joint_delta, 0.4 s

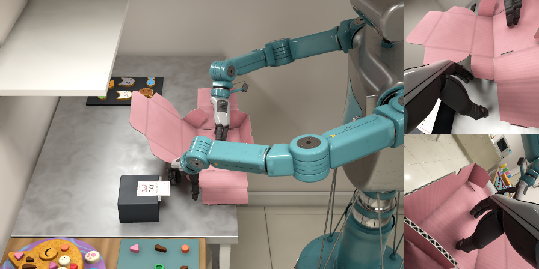R joints 71 20 -63 78 82 -67 -50, 551 -21 898, 18 2 -98, -6 100 1, 72, tips 14 5 125, 20 91 125, 4 92 125. L joints 95 34 -100 57 114 -50 -38, 645 226 906, -3 4 -100, -62 78 5, 76, tips 15 -1 124, 22 -92 125, 4 -92 125. Torso joints 282. Base. Camera 572 1429 2015, 2 -80 -60, -100 -2 0

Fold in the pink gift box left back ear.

R496498495492496502496502t501498500i500501500m500500500 L530568474633463525574477t500487500i500512500m500512500 B500500500
